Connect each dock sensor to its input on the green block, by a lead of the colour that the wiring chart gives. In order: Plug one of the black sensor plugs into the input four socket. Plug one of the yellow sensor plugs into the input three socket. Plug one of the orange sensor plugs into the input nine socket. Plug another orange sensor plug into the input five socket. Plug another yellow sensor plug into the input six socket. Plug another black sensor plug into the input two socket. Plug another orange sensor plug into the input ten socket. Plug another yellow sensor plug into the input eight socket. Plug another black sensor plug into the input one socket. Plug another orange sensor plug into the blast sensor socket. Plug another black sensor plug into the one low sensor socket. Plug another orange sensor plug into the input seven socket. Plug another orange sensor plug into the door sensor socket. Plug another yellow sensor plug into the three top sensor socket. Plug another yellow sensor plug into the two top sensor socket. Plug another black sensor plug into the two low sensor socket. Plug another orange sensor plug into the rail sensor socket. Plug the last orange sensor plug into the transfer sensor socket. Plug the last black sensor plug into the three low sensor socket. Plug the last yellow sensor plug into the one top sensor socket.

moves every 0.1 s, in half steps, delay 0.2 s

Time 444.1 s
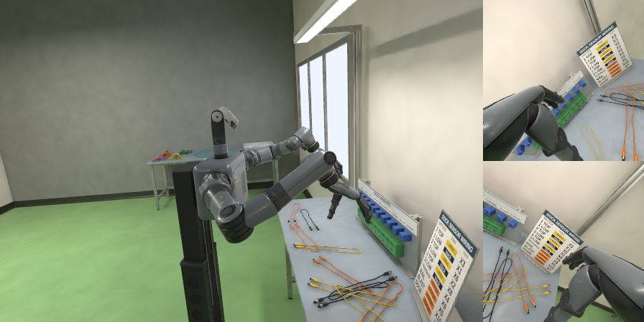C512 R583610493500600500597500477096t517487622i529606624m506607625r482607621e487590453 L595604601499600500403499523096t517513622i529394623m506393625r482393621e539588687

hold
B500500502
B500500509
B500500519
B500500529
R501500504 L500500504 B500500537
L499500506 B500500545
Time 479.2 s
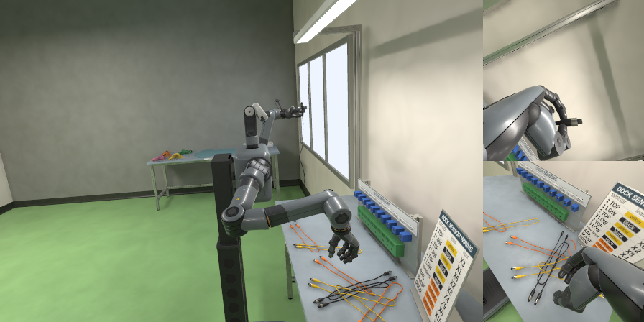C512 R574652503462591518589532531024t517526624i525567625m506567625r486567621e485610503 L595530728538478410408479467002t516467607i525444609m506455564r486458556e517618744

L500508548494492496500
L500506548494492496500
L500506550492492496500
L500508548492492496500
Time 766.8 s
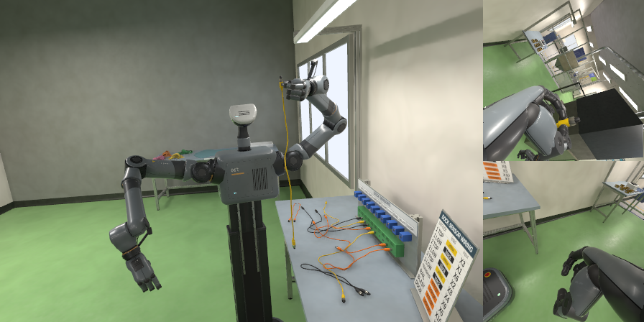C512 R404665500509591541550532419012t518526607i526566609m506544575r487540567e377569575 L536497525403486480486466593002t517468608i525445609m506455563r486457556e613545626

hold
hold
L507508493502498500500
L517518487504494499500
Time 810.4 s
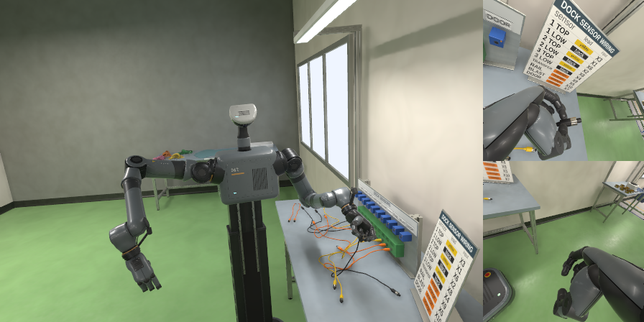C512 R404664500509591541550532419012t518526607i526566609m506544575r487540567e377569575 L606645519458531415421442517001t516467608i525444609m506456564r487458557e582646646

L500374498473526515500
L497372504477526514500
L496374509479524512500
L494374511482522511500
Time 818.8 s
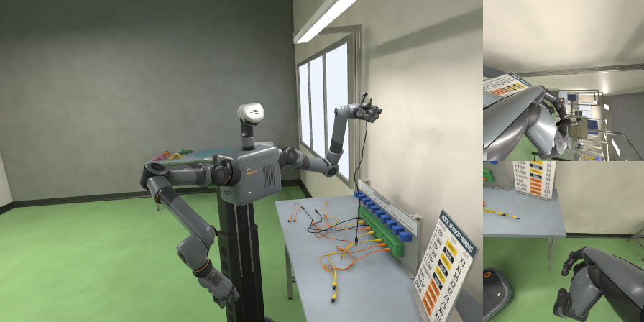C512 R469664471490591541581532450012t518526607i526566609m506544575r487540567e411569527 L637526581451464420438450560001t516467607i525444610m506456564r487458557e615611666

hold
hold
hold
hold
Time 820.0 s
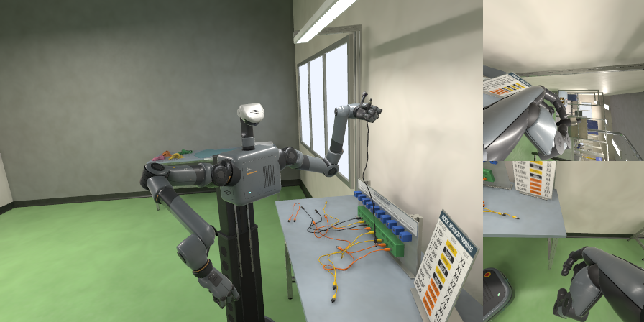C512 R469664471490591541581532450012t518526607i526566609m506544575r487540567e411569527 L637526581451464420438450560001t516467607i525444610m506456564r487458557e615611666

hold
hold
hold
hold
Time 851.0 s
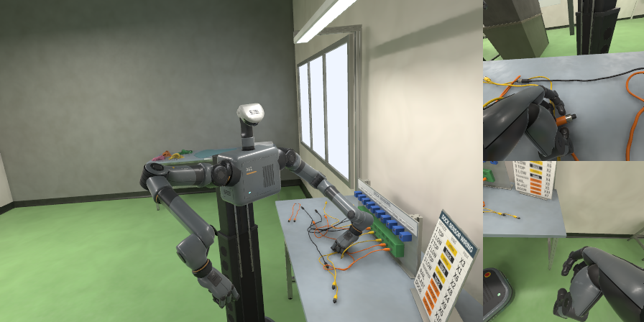C512 R469664472490591541581532450012t518526607i526566609m506544575r487540567e411569527 L613713616498590544588481543011t517473608i526434609m506457575r487460567e600631673

Li500506500m500499500
L501504498i500506500
Lt500499500i500505500r500500501
Lt500502499i500502499
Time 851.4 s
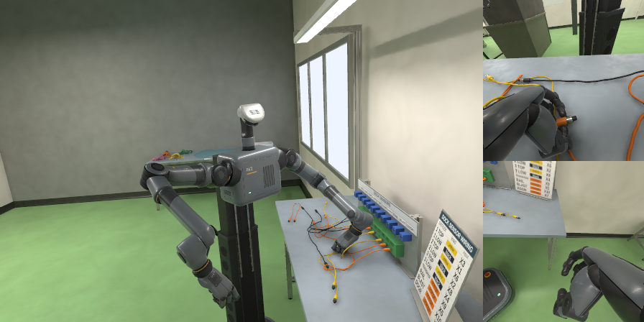C512 R469664471490591541581532450012t518526607i526566609m506544575r487540567e411569527 L613713616496589545586480546004t517468608i525440609m506456575r487460566e600631673

Lt501495497i500506496m500500498r500500499
Lt501490496i499511494m500500497r500500497
Lt502487495i499512493m500500497
L502502501t502488495i499511494m500500497r500500497
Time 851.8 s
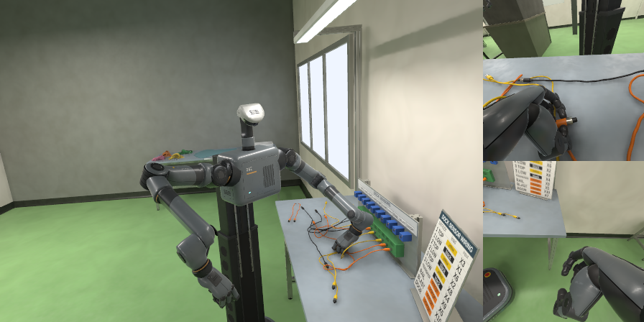C512 R469664472490591541581532450012t518526607i526566609m506544575r487540567e411569527 L613713616497589545586480546002t517469607i525444608m506456574r487460566e600631673

L503482500502498501500i499511494m500500497r500500497
L502460497500494500500t503488495m500500497r500500497
L504454495500482497500m500500497r500500497
L502460497501466496500
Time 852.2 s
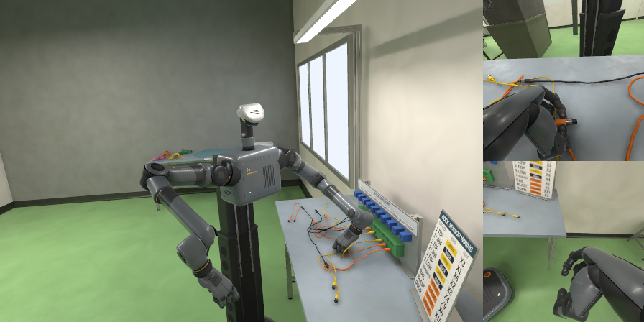C512 R469664471490591541581532450012t518526607i526566609m506544575r487540567e411569527 L613710616496589545586480547000t516467607i525445608m506456570r487460562e600631673

L502462497502452494500t503488495i499512493m500500497r500499497
L504460498503444492500
L504458498503438492500m500500497
L505456496506436492500t504487495r500499499
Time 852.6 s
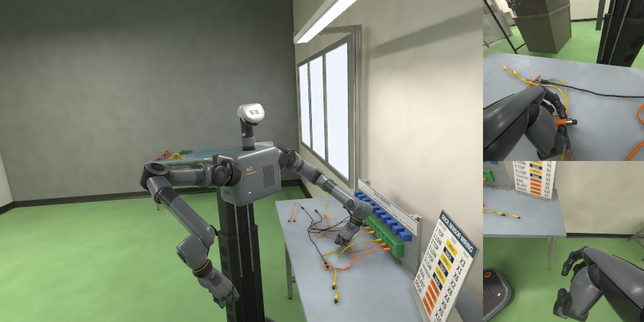C512 R469664471490591541581532450012t518526607i526566609m506544575r487540567e411569527 L614701615487589543568476569000t515467607i525445609m506456566r487459558e599627680

L505456496508436493500
L504456495506436495500
L504456495506434495500
L505456494508434496500
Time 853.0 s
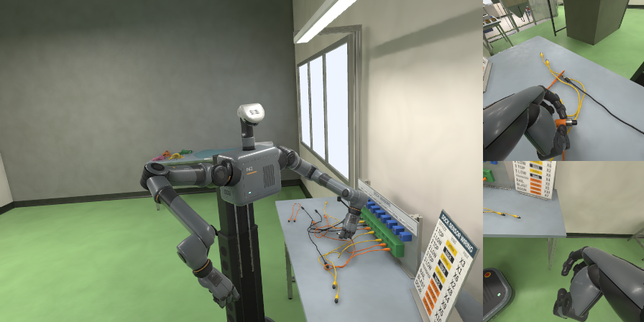C512 R469664472490591541581532450012t518526607i526566609m506544575r487540567e411569527 L614691614473588538527469591000t515467607i525445609m506456564r487458557e593623690

L505458494510436497500e469498524
L506458492510436497500e471502518
L507458488511434498500e478504513
L506460485510434500500
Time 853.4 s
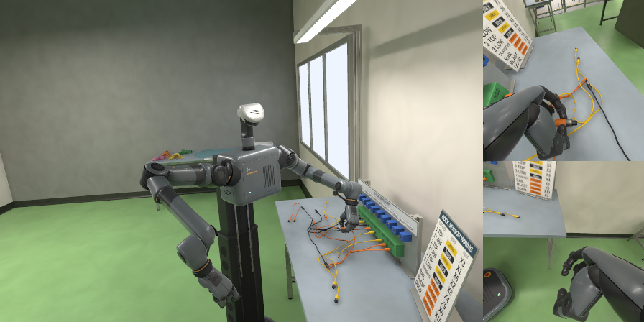C512 R469664472490591541581532450012t518526607i526566609m506544575r487540567e411569527 L615681612460588527480463591000t515467607i525445609m506456564r487458557e587621697

L509462482509436502500
L510464477510436503500
R500500500 L512468474509434504500
L512474471508436506500
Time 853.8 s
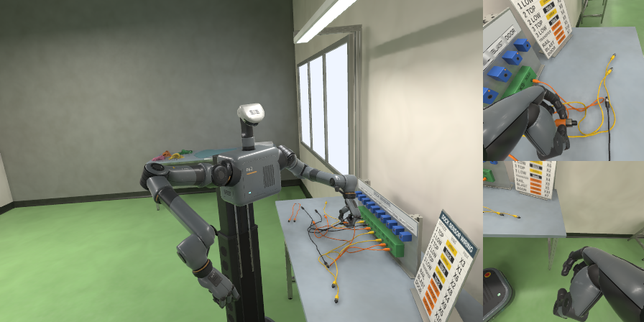C512 R469664472490591541581532450012t518526607i526566609m506544575r487540567e411569527 L616673608450586511440457567000t515467607i525445609m506456564r487458557e583622698

L513478467508436506500
L512482464510434507500
L512486464508434509500
L512488464506436509500
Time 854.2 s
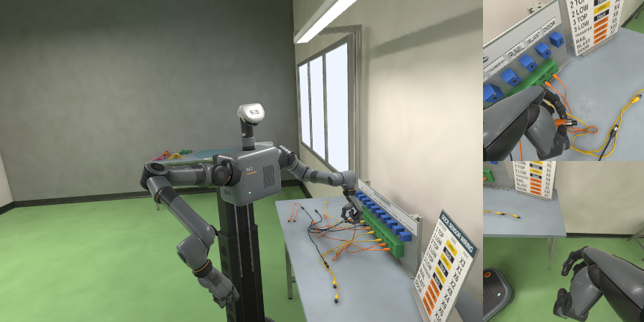C512 R469664471490591541581532450012t518526607i526566609m506544575r487540567e411569527 L619667600447584491418451529000t515467607i525445609m506456564r487458557e585625694

L513490462503436510500
L513492462503434510500
L512494461503434510500
L512498461500436510500
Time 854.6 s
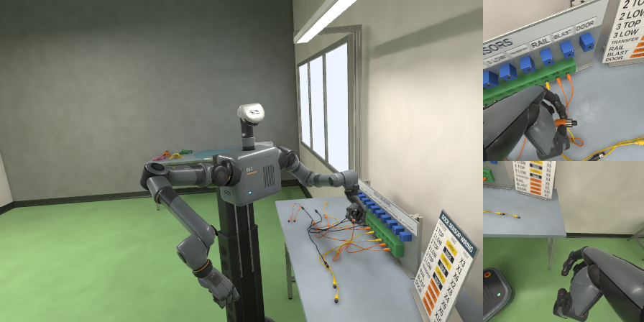C512 R469664471490591541581532450012t518526607i526566609m506544575r487540567e411569527 L622665591451581469418445485000t515467607i525445609m506456564r487458557e589631686

L510502460499436512500e509522454
L511504463497436510500e518508463
L515504464496436509500e512512461
L520508467496434509500e501524453
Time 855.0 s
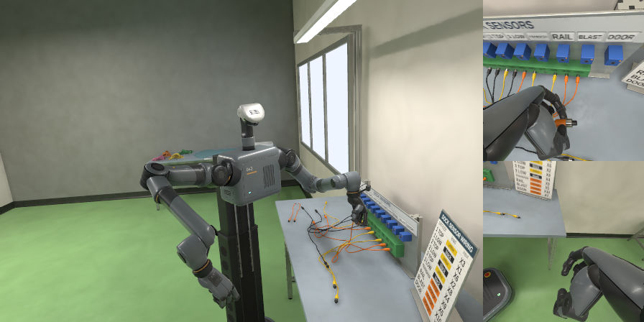C512 R469664471490591541581532450012t518526607i526566609m506544575r487540567e411569527 L625664582465578448440439449000t515467607i525445609m506456564r487458557e592637675

L523510470496434509500e492528451
L526510475494436508500e489528454
L530512483492436507500e485526461
L536514492491434506500
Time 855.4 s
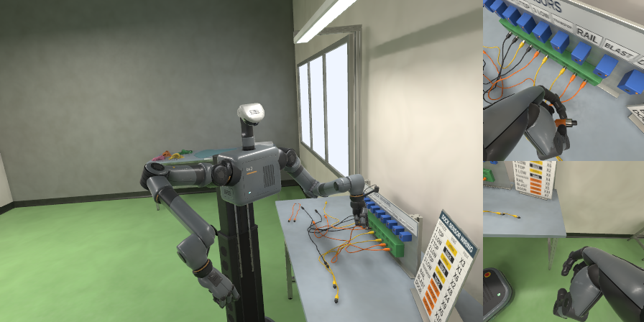C512 R469664471490591541581532450012t518526607i526566609m506544575r487540567e411569527 L630666574490574434475434429000t515467607i525445609m506456564r487458557e592642666

L538512496489436504500e457540445
L537510498490440503500e426554412
L530510497493450502500e424546402
L527510498494460501500e441526415
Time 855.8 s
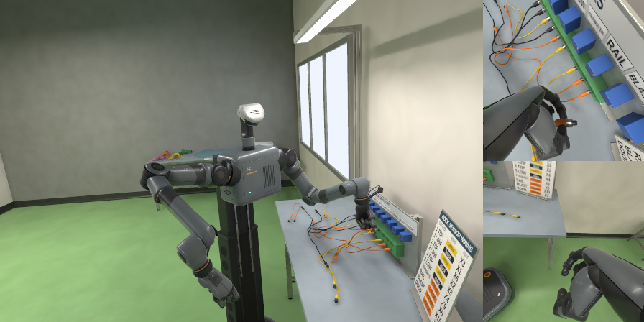C512 R469664472490591541581532450012t518526607i526566609m506544575r487540567e411569527 L639669573520570431512429431000t515467607i525445609m506456564r487458557e586649656

L530506500497476500500e474510445
L534504501500490500500
L526502502
hold
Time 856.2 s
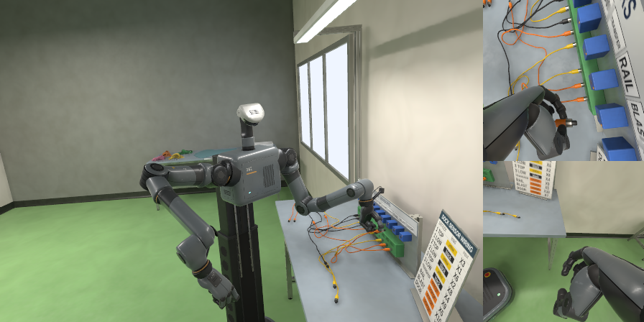C512 R469665471490591541581532450012t518526607i526566609m506544575r487540567e411569527 L646670572536568436529427439000t515467607i525445609m506456564r487458557e575655639

L502498501
hold
L498498499
hold
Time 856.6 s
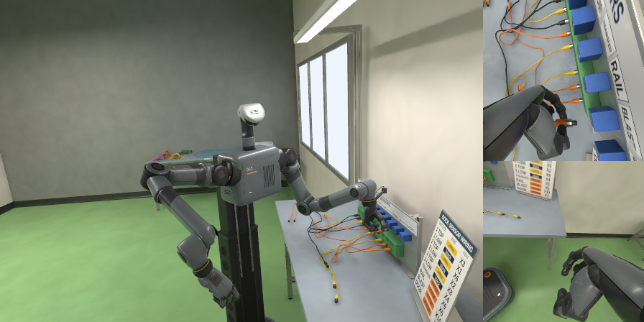C512 R469664472490591541581532450012t518526607i526566609m506544575r487540567e411569527 L649670572536568436529427439000t515467607i525445609m506456564r487458557e576654637

hold
L510504500500496500500
L519506502500492500500
L522506501499492502500
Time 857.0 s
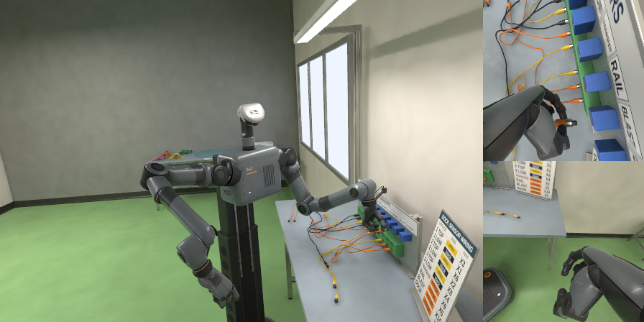C512 R469664471490591541581532450012t518526607i526566609m506544575r487540567e411569527 L649670572536568436529427439000t515467607i525445609m506456564r487458557e576654637

L521506498499492502500
L520502500
L517500500
L514500501e502498487
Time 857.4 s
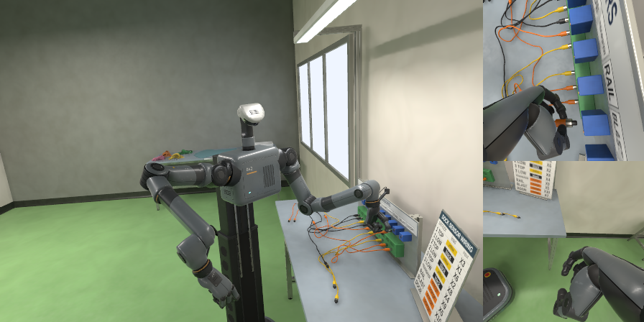C512 R469664471490591541581532450012t518526607i526566609m506544575r487540567e411569527 L654672572540568438534427441000t515467607i525445609m506456564r487458557e578654635

L513500500e498500483
Le498500489
hold
hold
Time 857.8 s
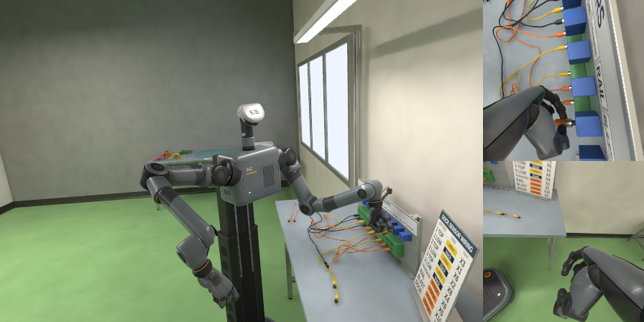C512 R469664472490591541581532450012t518526607i526566609m506544575r487540567e411569527 L656672572540568438534427441000t514466607i525445609m506456564r487458557e579653633

L506494499500500493500t505485493i499515491m500499500r500499499
L507486498500500487500t506479489i498520486r500499500
L509484494499500484500t506478488i498521484
L513484492498500483500i498523483
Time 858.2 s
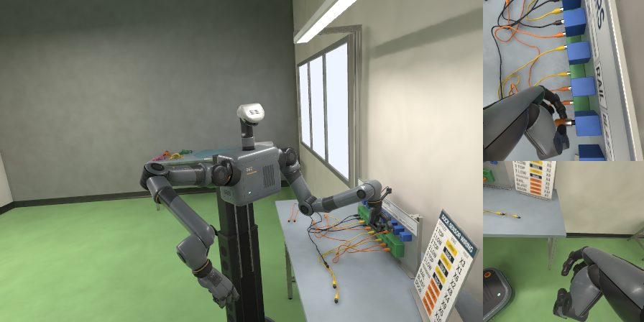C512 R469664472490591541581532450012t518526607i526566609m506544575r487540567e411569527 L656671572542567439531426440000t514466607i525445610m506455564r486457557e578653633

L517484490499500482500t507479487m500500499r500500499
L520482490497500480500
L520482490498500486500
L520484490i498526480e503496490
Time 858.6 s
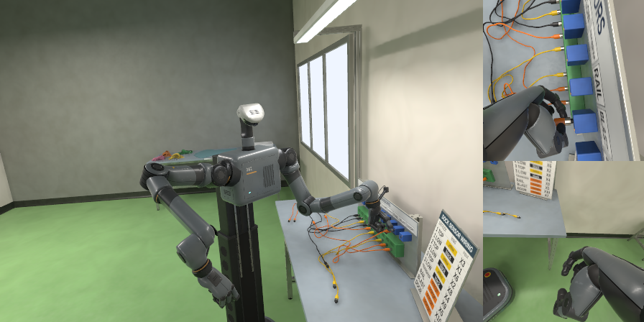C512 R469664472490591541581532450012t518526607i526566609m506544575r487540567e411569527 L658670572549563439524423441000t514463607i525442611m506455563r486457556e577654635

Le502496487
R498502499
hold
hold
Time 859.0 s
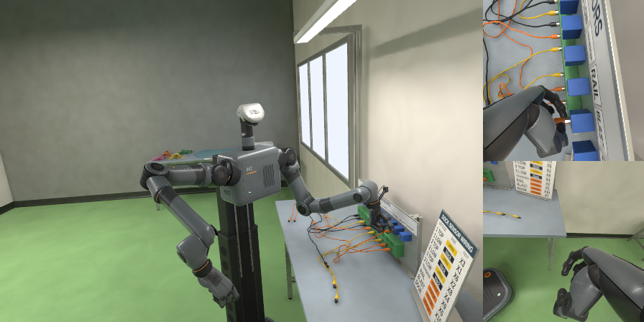C512 R469664472490591541581532450012t518526607i526566609m506544575r487540567e411569527 L659670572550561439523423441000t514462607i525442612m506455563r486457556e576654635

hold
L506492495t506483489i498525482m500500501r500500501
L503498500t505493495i499513490m500501505r500501505
L502500501t504506499i501498496m500503508r500500507
